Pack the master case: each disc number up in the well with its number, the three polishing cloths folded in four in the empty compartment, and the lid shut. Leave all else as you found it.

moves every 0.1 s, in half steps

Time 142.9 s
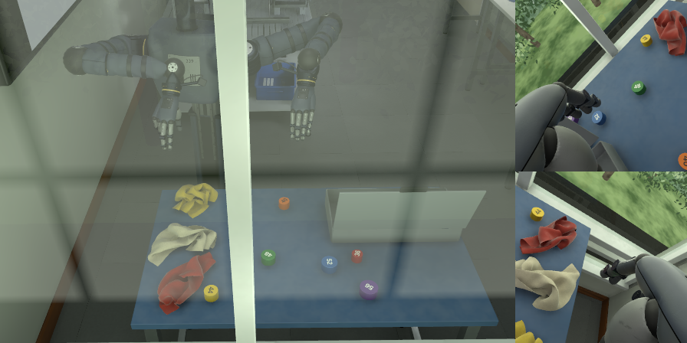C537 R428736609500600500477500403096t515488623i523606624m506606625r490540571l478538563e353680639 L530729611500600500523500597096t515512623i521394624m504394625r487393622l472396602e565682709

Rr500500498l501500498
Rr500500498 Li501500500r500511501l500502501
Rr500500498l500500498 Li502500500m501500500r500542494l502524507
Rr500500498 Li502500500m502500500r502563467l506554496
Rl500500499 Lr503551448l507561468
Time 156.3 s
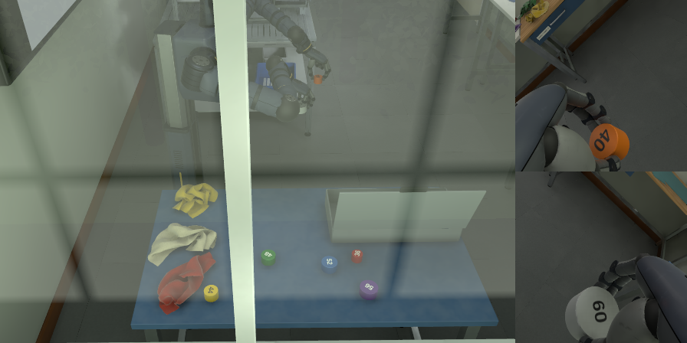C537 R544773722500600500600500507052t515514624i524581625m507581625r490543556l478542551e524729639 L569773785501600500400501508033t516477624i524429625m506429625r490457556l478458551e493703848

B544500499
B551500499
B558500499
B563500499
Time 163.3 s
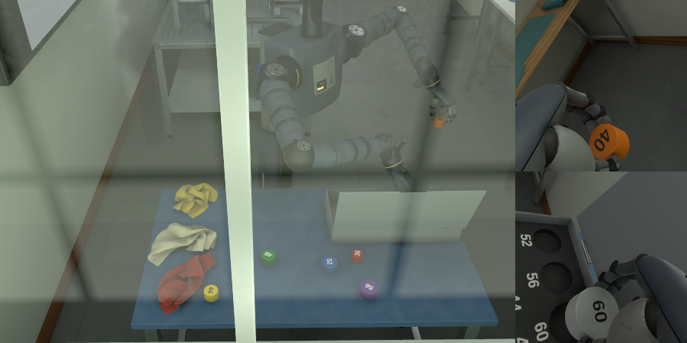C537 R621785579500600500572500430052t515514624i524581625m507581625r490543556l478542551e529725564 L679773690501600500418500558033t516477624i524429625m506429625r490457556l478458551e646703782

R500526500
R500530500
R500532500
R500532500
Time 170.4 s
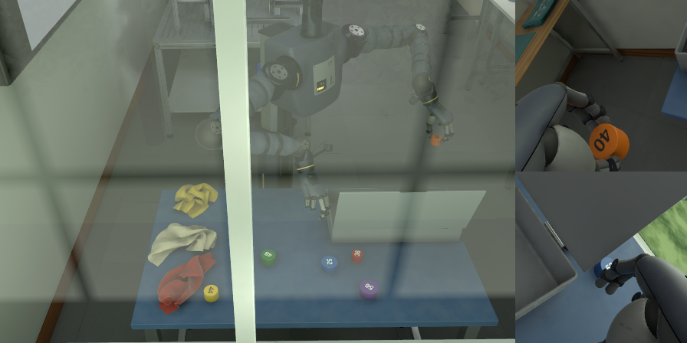C537 R545788575500600500541500409068t515506625i524588626m507588625r490541566l479539559e462711575 L669777663500600500423500564033t516477624i524429625m507429624r490457556l478458551e663715758

R451498477500510500500 L483506457e518510455
R463498482501508502500 L486504469500502500500
R473500485501506502500 L491502476499502498500
R476500489500506500500e479492519 L491504478e504506486
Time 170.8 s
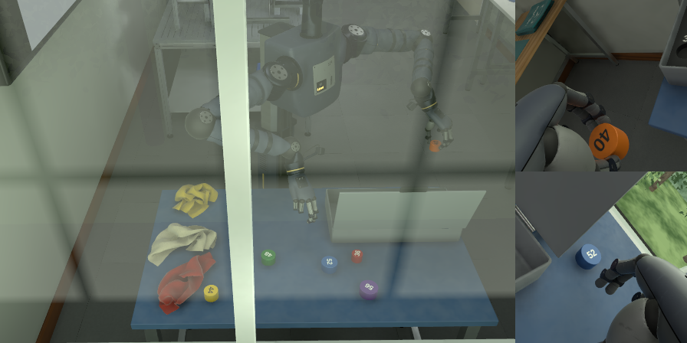C537 R536788571500600500536500407068t515506625i524588626m507588625r490541566l479539559e455705581 L666778655501600500425500566033t516476624i524429625m507429624r490457556l478458551e666717750

R476500489500506500500 L491504478500502500500
R471498486499508498500 L491504476500502500500
R454500480500510500500 L486506460500504500500
R439500472500514500500 L479508446500504500500
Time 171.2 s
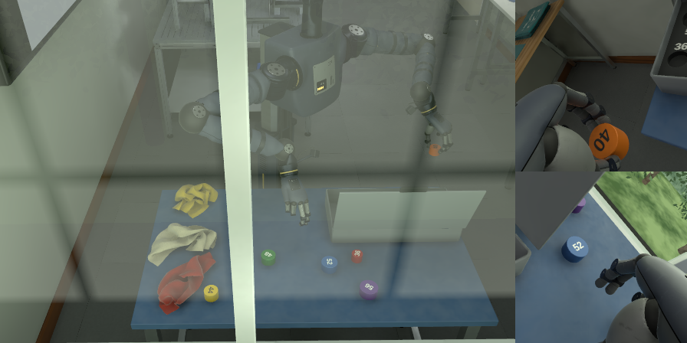C537 R529788568500600500530500405068t515506625i524588626m507588625r490541566l479539559e449703586 L664780649501600500426500567033t516477624i524429625m507429624r490457556l478458551e667719743

R433498466500516500500e456482555 L475508439500506500500
R431498464500516500500e459486558 L477508438500506500500
R433498464500516500500e464490555 L477508438500506500500
R431498464500516500500 L475508439500506500500
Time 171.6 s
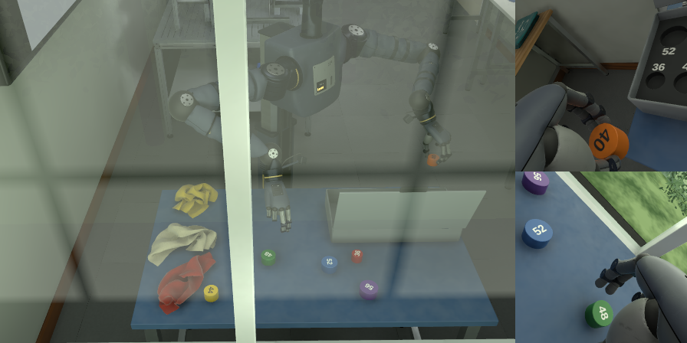C537 R515787560500600500518500402068t515506625i524588626m507588625r490541566l479539559e440700598 L659782635500600500429500570033t516477624i524429625m507429624r490457556l478458551e669723729

R431498466500516500500 L477510438
R431498466500516500500 L477510438500504500500e495512435
R433498464498516501500 L477508436498506501500e494508437
R434498461498514501500 L475508439498506501500e490510438
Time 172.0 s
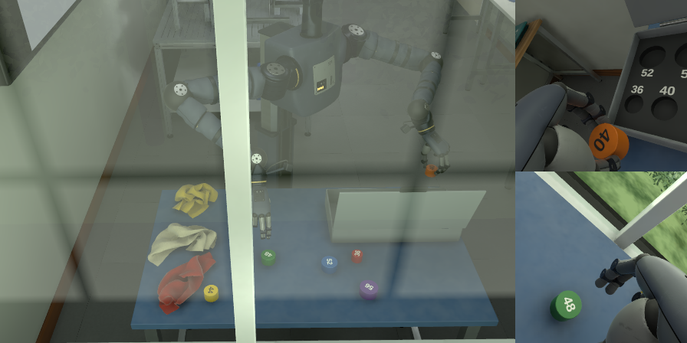C537 R500787553500600500507500400068t515506625i524588626m507588625r490541566l479539559e436696607 L654784622500600500432500573033t516477624i524429625m507429624r490457556l478458551e668726715

R436500461496514501500 L476508440499506498500e488510439
R438502460494514502500 L478508440499506498500e487506441
R439504458494514500500 L482508447
R440504453494512500500 L485506458500502500500
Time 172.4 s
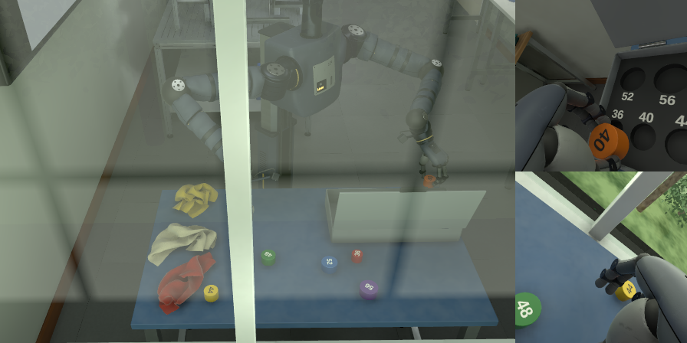C537 R487788543500600497496497400068t515506625i524588626m507588625r490541566l479539559e434695611 L649786609500600500434500575033t516477624i524429625m507429624r490457556l478458551e665728702

R440504453492512502500 L487504471500502500500
R442504455490512503500e495508506 L492502480498502501500
R444504454490512501500e495514506 L495502489498502501500
R444504454490512501500e498512501
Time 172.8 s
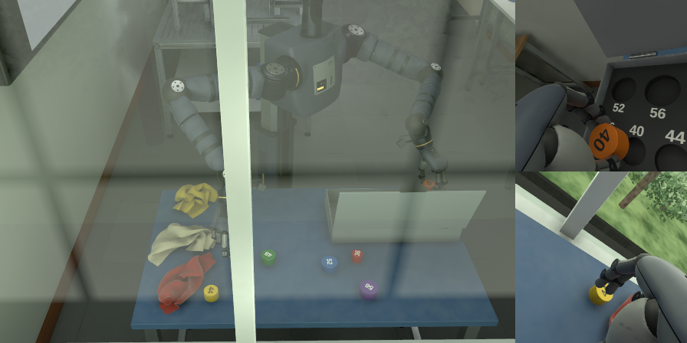C537 R474789533499600491488491401068t515506625i524588626m507588625r490541566l479539559e434696612 L647786604500600500435500576033t516477624i524429625m507429624r490457556l478458551e663729698

R451504461492510500500e501508496
R461502466494508502500e501506496
R469502474494506502500
R478502484496504501500
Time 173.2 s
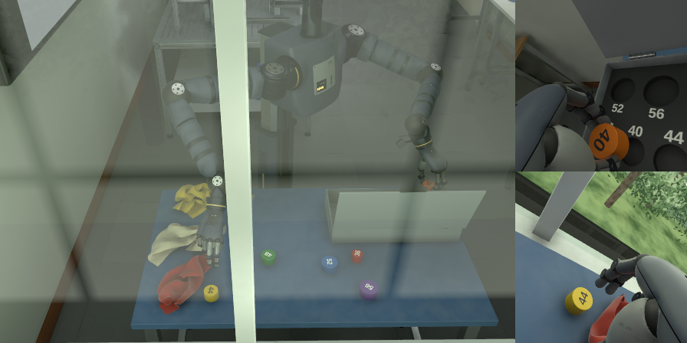C537 R465789525497599486482486403068t515506625i524588626m507588625r490541566l479539559e434698610 L647787604500600500436500576033t516477624i524429625m507429624r490457556l478458551e663729698

R489500491
hold
R500498500
hold
hold
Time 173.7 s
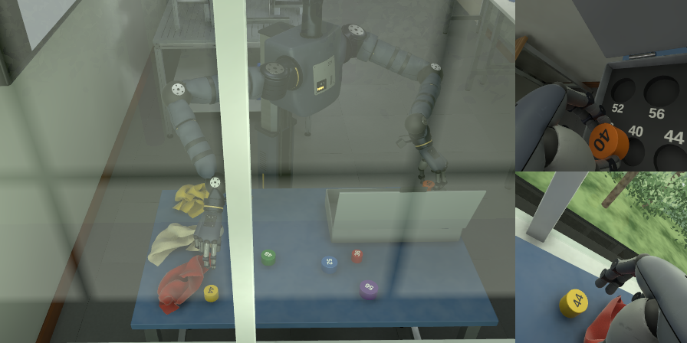C537 R464789524497599486481485403068t515506625i524588626m507588625r490541566l479539559e434698610 L647787604500600500436500576033t516477624i524429625m507429624r490457556l478458551e663729698

hold
L500504500
L500510500
L501516502
L501520502
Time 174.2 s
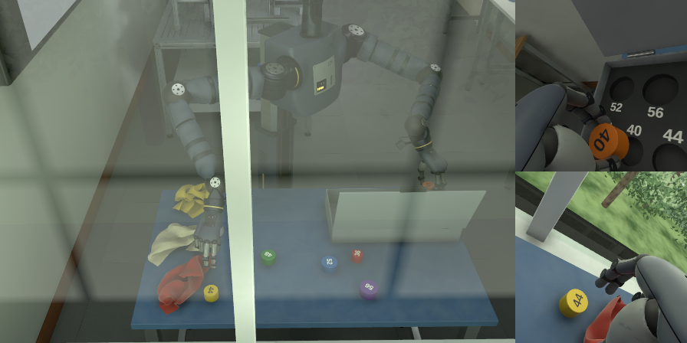C537 R464789524497599486481485403068t515506625i524588626m507588625r490541566l479539559e434698610 L647788604500600500436500576033t516477624i524429625m507429624r490457556l478458551e663730698

L500528500
L498532501
L498528501
L500524500
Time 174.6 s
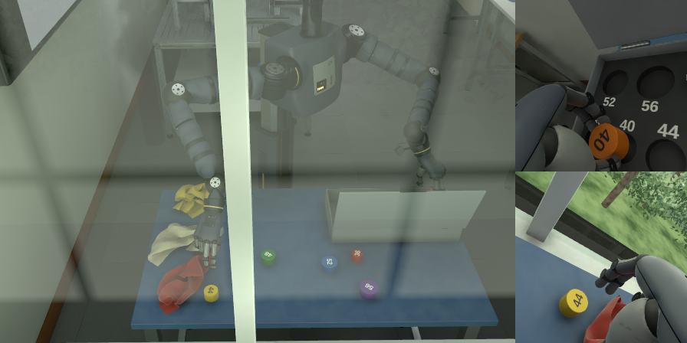C537 R464789524497599486481485403068t515506625i524588626m507588625r490541566l479539559e434698610 L647794604500600500436500577033t516477624i524429625m507429624r490457556l478458551e662733698

L500518500
L500512500t500480494i499510498
hold
hold
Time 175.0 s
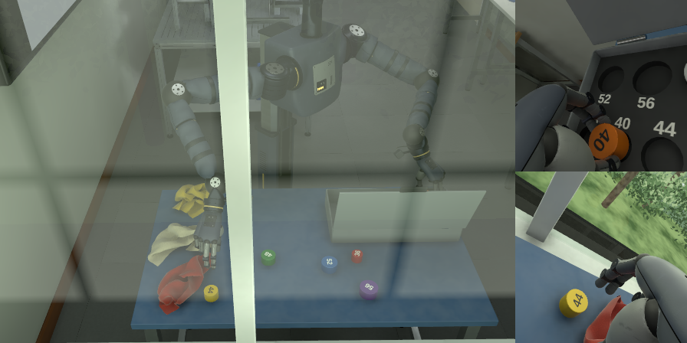C537 R464789524497599486481485403068t515506625i524588626m507588625r490541566l479539559e434698610 L647798604500600500436500576033t515476624i524429625m507429624r490457556l478458551e661735698

hold
L499502502
L499506502
L499508502
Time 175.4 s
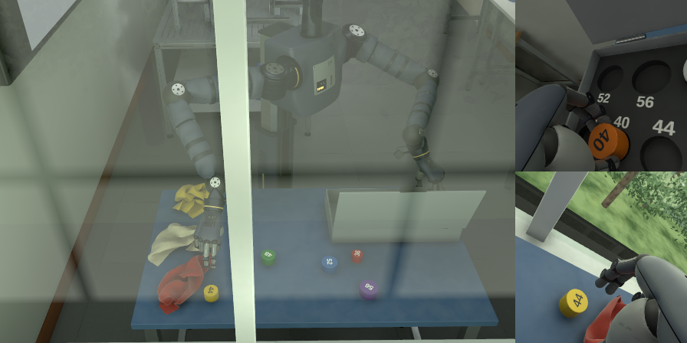C537 R464789524497599486481485403068t515506625i524588626m507588625r490541566l479539559e434698610 L647798604500600500436500576033t515476624i524429625m507429624r490457556l478458551e661735698

L500508500
L500506500t502480495
L500506500
L500506500
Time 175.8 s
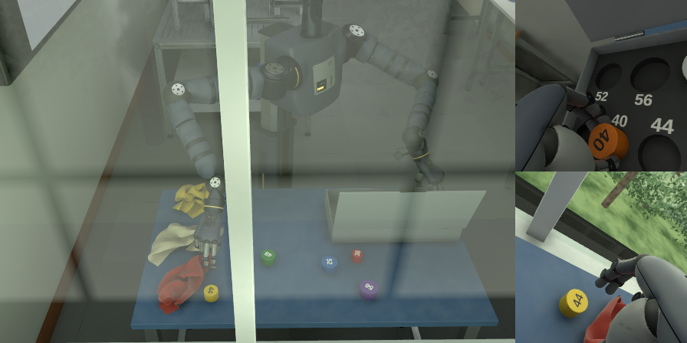C537 R464789524497599486481485403068t515506625i524588626m507588625r490541566l479539559e434698610 L647800604500600500435500576033t515476624i524429625m507429624r490457556l478458551e660736698

L500508500
L500508500
L499506502
L499506502
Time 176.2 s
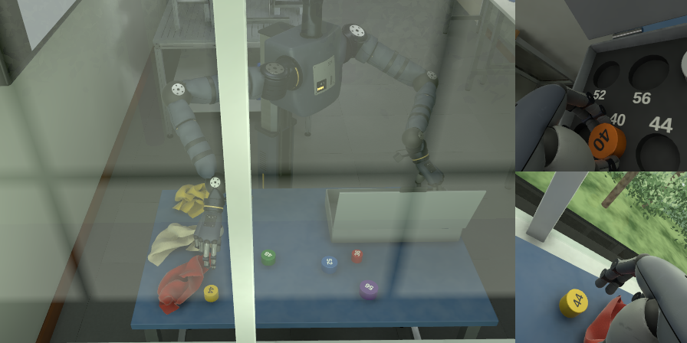C537 R464789524497599486481485403068t515506625i524588626m507588625r490541566l479539559e434698610 L647801604500600500436500576033t515476624i524429625m507428624r490457556l478458551e660737698

L500506500
L500504500
Lt503480494m499510497
hold
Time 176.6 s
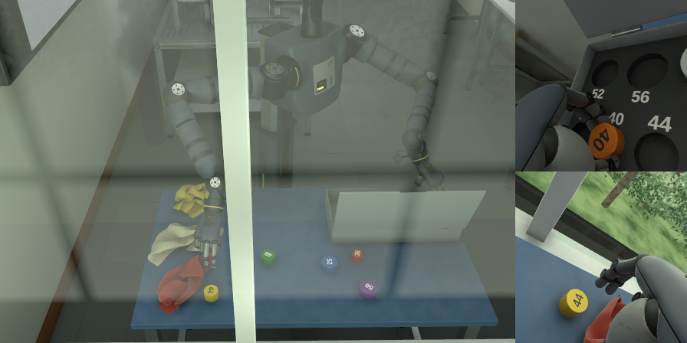C537 R464789524497599486481485403068t515506625i524588626m507588625r490541566l479539559e434698610 L647802604500600500436500576033t515476624i524428625m507428624r490457556l478458551e660737698

hold
Lt501490498i499505499m500505499
Lt499500500i500501500m501500500
Lt499502500i500499500m501499500
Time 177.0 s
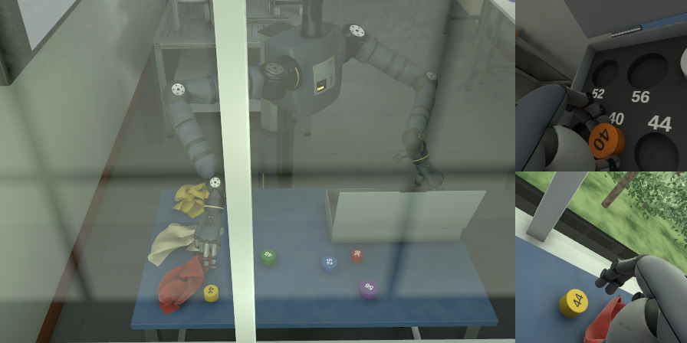C537 R464789524497599486481485403068t515506625i524588626m507588625r490541566l479539559e434698610 L647802604500600500436500576034t515477624i524428625m506428625r490457556l478458551e660737698

Lt499503500i500497500m500497500
Li500497500m500497500
Lt500502500
Lt500503500m500499500r500502502l500501502
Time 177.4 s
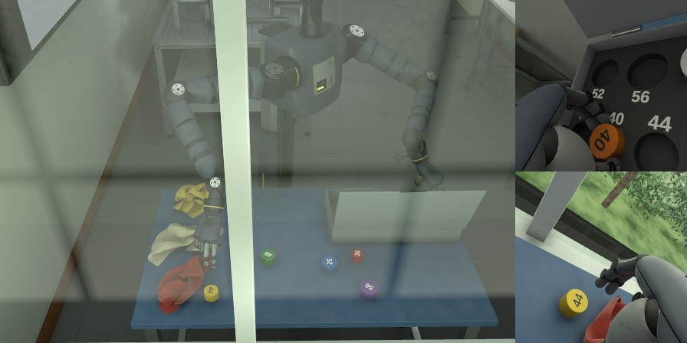C537 R464789524497599486481485403068t515506625i524588626m507588625r490541566l479539559e434698610 L647802604500600500436500576041t515480624i524424625m507424625r490457556l478458551e660737698

Lr500503504l501502503
Lr500502507l501503504
Ll501501505
Lr500500503
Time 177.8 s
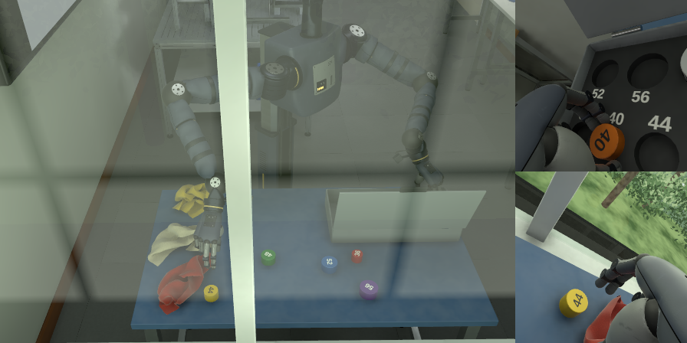C537 R464789524497599486481485403068t515506625i524588626m507588625r490541566l479539559e434698610 L647802604500600500436500576043t515482624i524424625m507424625r490459563l479461557e660737698

Lr500500502l500500503
Lr500500502
L500498500r500500502l500500502
L500492500r500500502e503492497
L500482500e508484498
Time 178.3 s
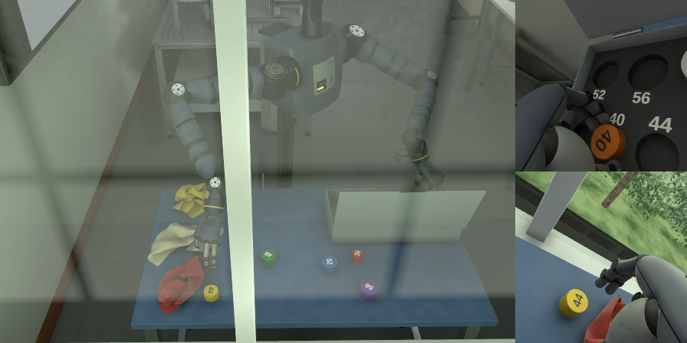C537 R464789524497599486481485403068t515506625i524588626m507588625r490541566l479539559e434698610 L647801604500600500435500576043t515482624i524424625m507424625r490460566l479461560e660736697

L501474502
L499468504
L501462510
L504462520t500509500i500491500m500491500
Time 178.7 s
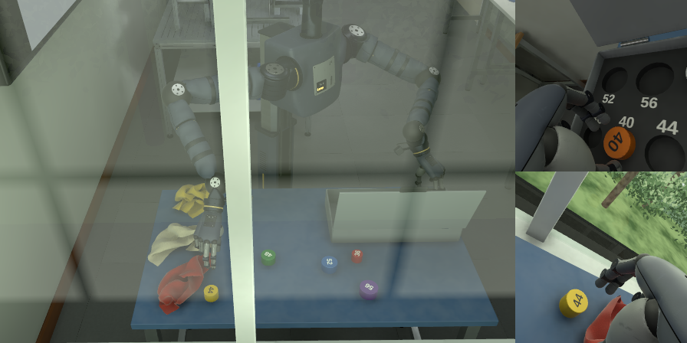C537 R464789524497599486481485403068t515506625i524588626m507588625r490541566l479539559e434698610 L647794606500600500436500576043t515482624i524424625m507424625r490460566l479461560e662733698

L505466532500498500500
L508470548
L508476562501498502500
L512480576501496502500e520478567
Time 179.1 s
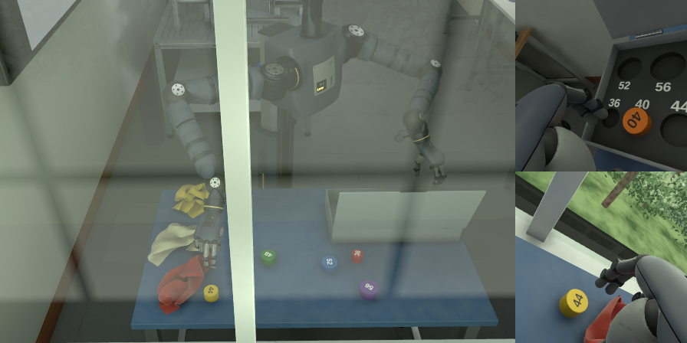C537 R464789524497599486481485403068t515506625i524588626m507588625r490541566l479539559e434698610 L648788617500600500434500575060t514491624i524416625m507416625r490460566l479461560e665730708

L513484584
L514486588502496499500
L513488590
L514486590500496500500
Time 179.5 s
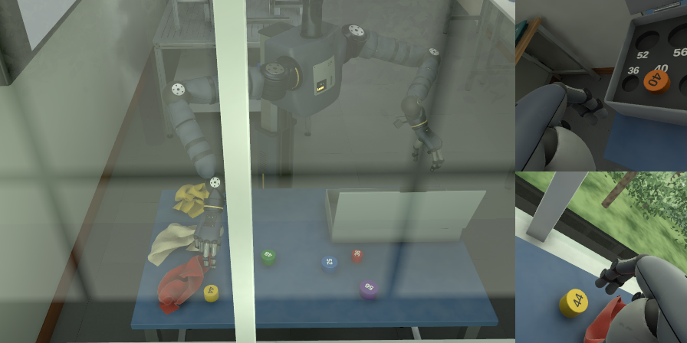C537 R464789524497599486481485403068t515506625i524588626m507588625r490541566l479539559e434698610 L651785636500600500432500574061t515491624i524416625m507415625r490460566l479461560e668726725

L514486590
L514486590502496499500
L514486588502496501500
L514486588
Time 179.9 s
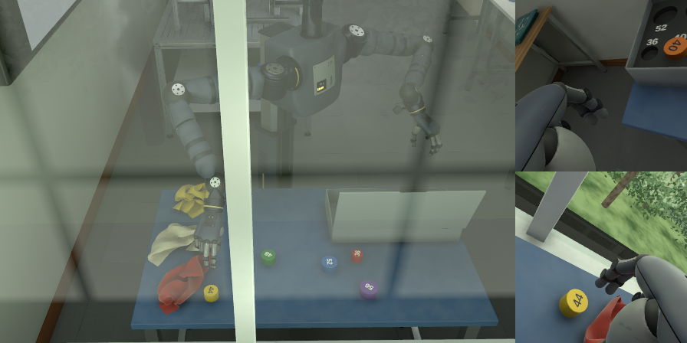C537 R464789524497599486481485403068t515506625i524588626m507588625r490541566l479539559e434698610 L654781655500600500430500572061t515491624i524416625m507415625r490460566l479461560e666721746

L514486588500498500500
L512486582500496500500
L509488570
L508490554500498500500
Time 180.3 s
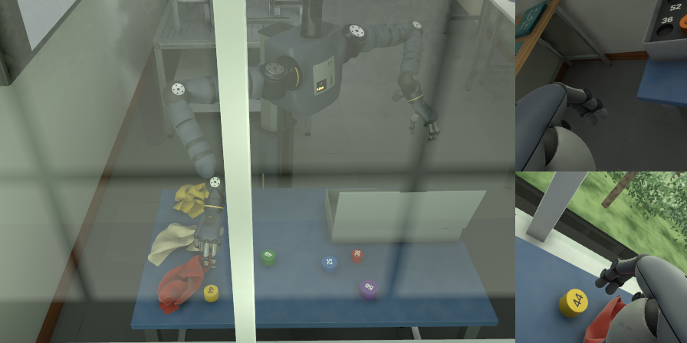C537 R464789524497599485481485403068t515506625i524588626m507588625r490541566l479539559e434698610 L656779672500600500429500570061t515491624i524416625m507415625r490460566l479461560e659714765

L508494539500498500500
L506498525
L502500512
hold
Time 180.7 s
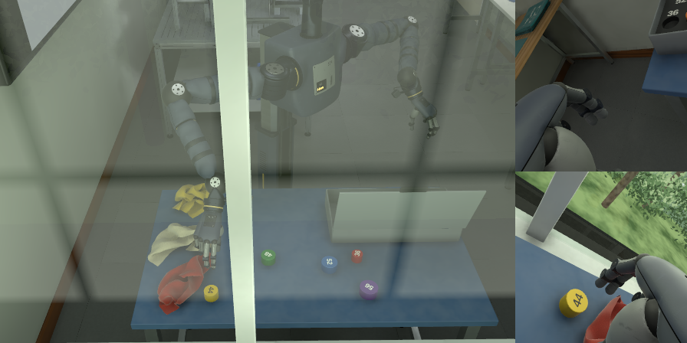C537 R464789524497599486481485403068t515506625i524588626m507588625r490541566l479539559e434698610 L657778676500600500428500570061t515491624i524416625m507415625r490460566l479461560e655710771

hold
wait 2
R501502502501502498500
R505502503502506493500
R507504502502510487500
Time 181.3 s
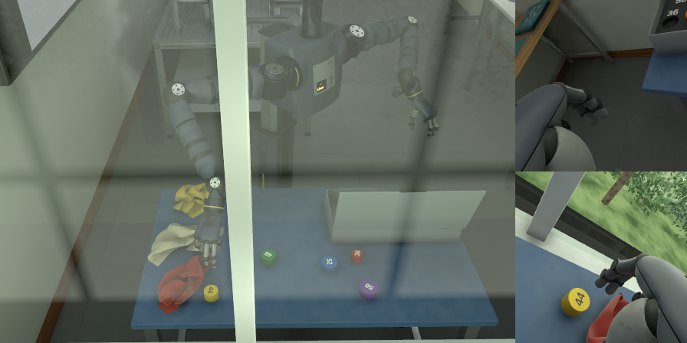C537 R465790524500599487478487403068t515506625i524588626m507588625r490541566l479539559e434698610 L657778676500600500428500570061t515491624i524416625m507415625r490460566l479461560e655710771

R509506503503514482500
R512506505506518477500e503496495
R516506506506522471500e504494493
R518508505507526467500e502496493 Le502496499
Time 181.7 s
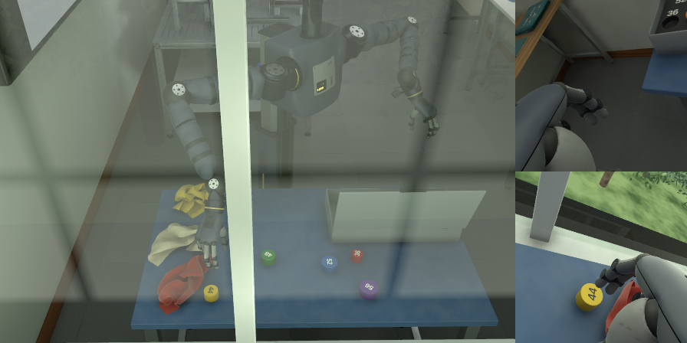C537 R468791525517598489462496407068t515506625i524588626m507588625r490541566l479539559e435698609 L657778676500600500428500570061t515491624i524416625m507415625r490460566l479461560e655711771

R520506504510530464500e503498495
R522504504511534459500e504494493
R524504503511540455500e502496493
R527500500512546450500e503496491
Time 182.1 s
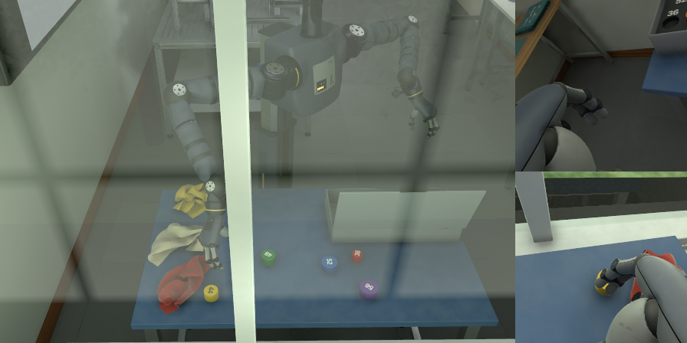C537 R473792526540591490443516419068t515506625i524588626m507588625r490541566l479539559e435697608 L657778676500600500428500570061t515491624i524416625m507415625r490460566l479461560e655710771

R528498496512550448500e505494490
R527496494513552446500e504498493 L500502500
R528492489516556441500e504498493
R525488484517562438500e505494490
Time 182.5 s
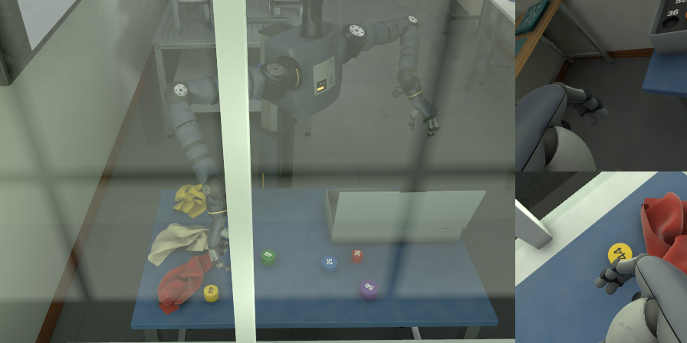C537 R481790524570566473430555454068t515506625i524588626m507588625r490541566l479539559e436697606 L657778676500600500428500570061t515491624i524416625m507415625r490460566l479461560e655710771

R520488482517566438500e507494488
R518484476519570438500e505494490
R513482473520574435500e505498490
R508482470520576434500e505498490
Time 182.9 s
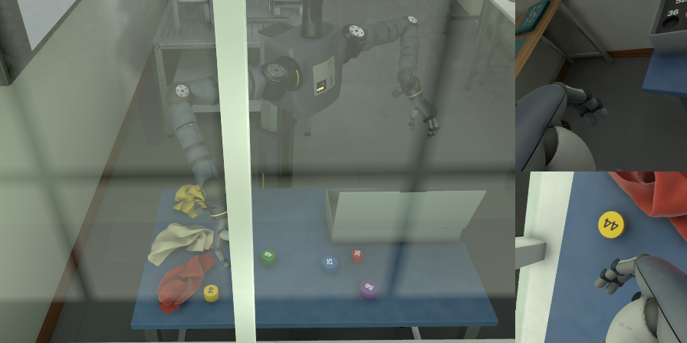C537 R485785517572537441452588498068t515506625i524588626m507588625r490541566l479539559e438696604 L657778676500600500428500570061t515491624i524416625m507415625r490460566l479461560e655710771

R501484468522578433500e507496488
R494486466523580432500
R488486466523582432500
R483490470523584432500
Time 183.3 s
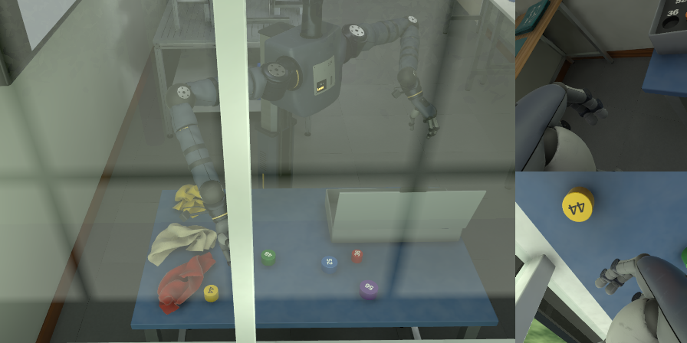C537 R482781508540521411509596527068t515506625i524588626m507588625r490541566l479539559e439696601 L657778676500600500428500570061t515491624i524416625m507415625r490460566l479461560e655710771

R477492471523586430500
R475496474523586430500
R472500477523586430500
R469504480523584432500
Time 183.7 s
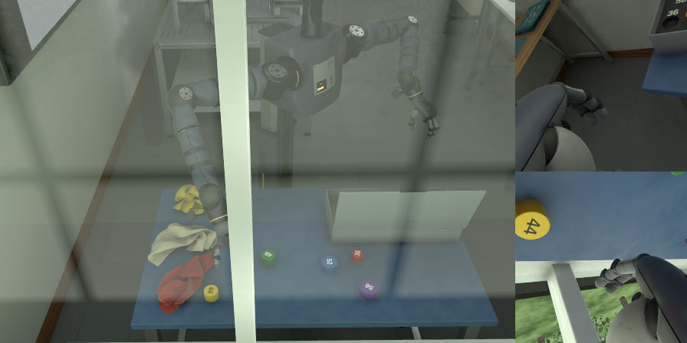C537 R474782503491531405570570516068t515506625i524588626m507588625r490541566l479539559e441695599 L657778676500600500428500570061t515491624i524416625m507415625r490460566l479461560e655710771

R470506484522584433500
R469510488520584435500
R471512494519582438500e505504490
R474514497517580438500e503506495
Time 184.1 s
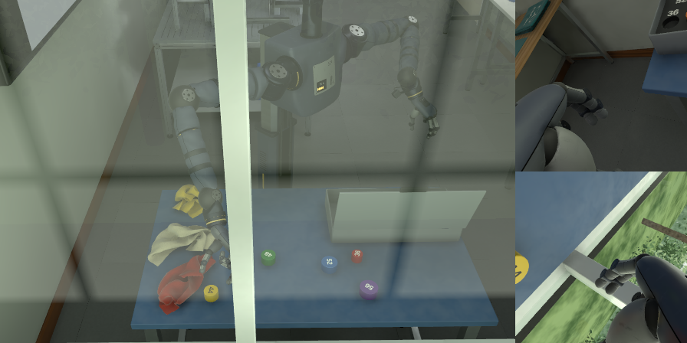C537 R467784501461554425591535478068t515506625i524588626m507588625r490541566l479539559e442695596 L657778676500600500428500570061t515491624i524416625m507415625r490460566l479461560e655710771

R475516501518578440500
R478518504516574443500
R483516505513572446500
R485516507512570450500
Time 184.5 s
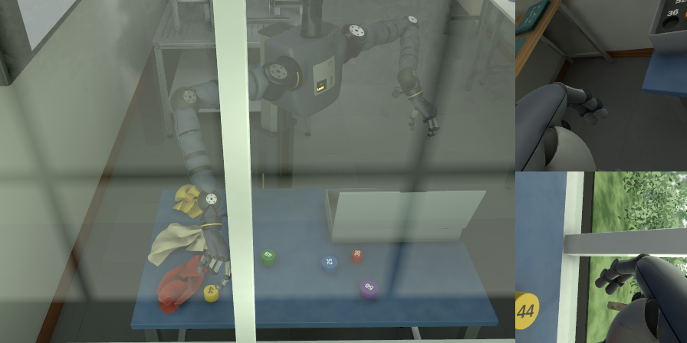C537 R462789503458582461568501427068t515506625i524588626m507588625r490541566l479539559e443696594 L657778676500600500428500570061t515491624i524416625m507415625r490460566l479461560e655710771

R488516508513566454500
R490516507512562457500
R492514509509558462500
R495512510509554466500
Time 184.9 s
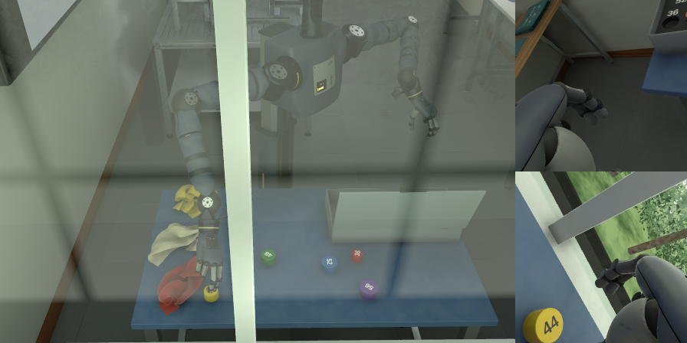C537 R460793506472595483533493406068t515506625i524588626m507588625r490541566l479539559e444696593 L657778676500600500428500570061t515491624i524416625m507415625r490460566l479461560e655710771

R497512509509548468500
R496510507508544472500
R498510507508538477500
R498508507505532482500e505498494
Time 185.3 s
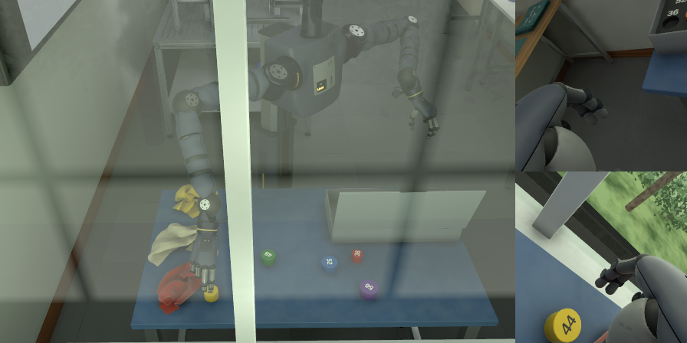C537 R460796508491600497495497400068t515506625i524588626m507588625r490541566l479539559e445697592 L657778676500600500428500570061t515491624i524416625m507415625r490460566l479461560e655710771

R498506507504526484500e505496494
R499504504504522486500
R501502502503514491500
R501502502501508496500
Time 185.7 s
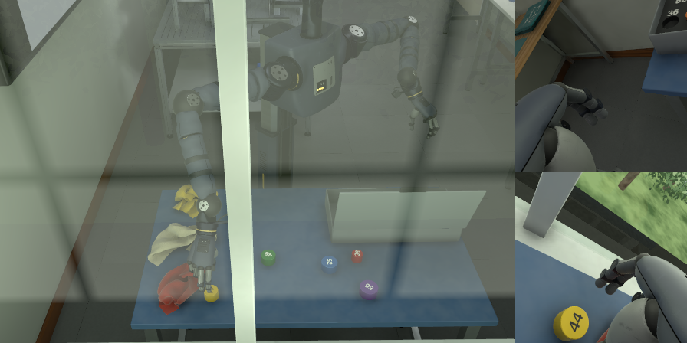C537 R461797509500600500481500402068t515506625i524588626m507588625r490541566l479539559e446696591 L657778676500600500428500570061t515491624i524416625m507415625r490460566l479461560e655710771

hold
hold
R500508500t500502500i500498500m500498500
R500518500t500504500i500495500m500495500
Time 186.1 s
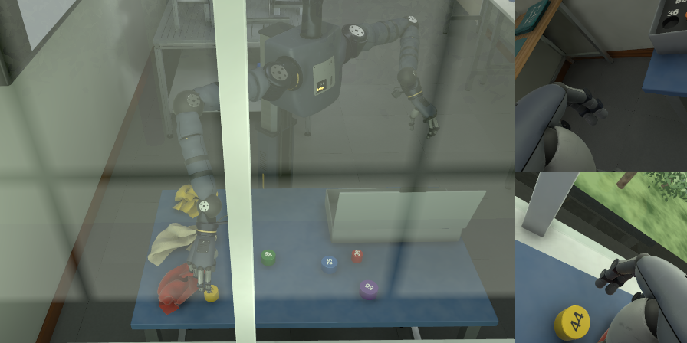C537 R461798509500600500480500402066t515506625i524587626m507587625r490541566l479539559e446697591 L657778676500600500428500570061t515491624i524416625m507415625r490460566l479461560e655710771

R501530502
R500538500t500505500i499498500m500498500
R498540501t500502500i500499500m500499500
R501536502t500506500i500497500m500497500
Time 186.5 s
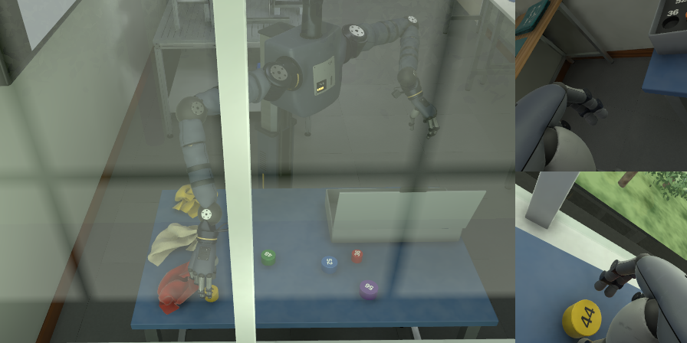C537 R460806509500600500481500402058t516511625i524584626m507584625r490541566l479539559e448700588 L657778676500600500428500570061t515491624i524416625m507415625r490460566l479461560e655710771

R501530502t499500500i500499500m500499500
R500526500
R498520501i500501500m500501500
R500514500i500501500
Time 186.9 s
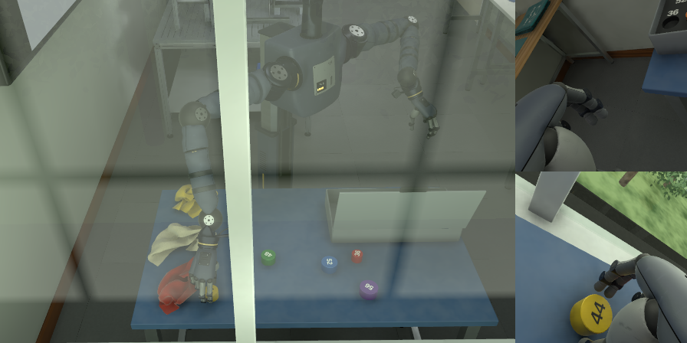C537 R460811509500600500481500402057t515511625i524583626m507583625r490541566l479539559e451703585 L657778676500600500428500570061t515491624i524416625m507415625r490460566l479461560e655710771

R500508500t500499500
hold
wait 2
Rt500508500i500492500m500492500
Rt500512500i500488500m500488500
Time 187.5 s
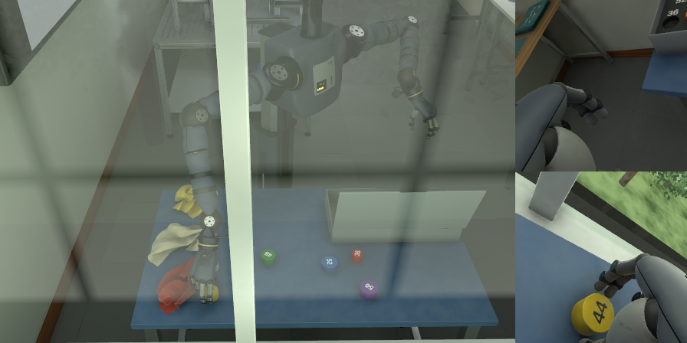C537 R461812509500600500481500402055t515512625i524582626m506581625r490541566l479539559e451703584 L657778676500600500428500570061t515491624i524416625m507415625r490460566l479461560e655710771

Rt500511500i500488500m500488500
Rt500502500i500498500m500499500
Rt501508498i499497499m500498499r500500499l500500499
Rt502517496i499494498m500494497r500500497l500500497
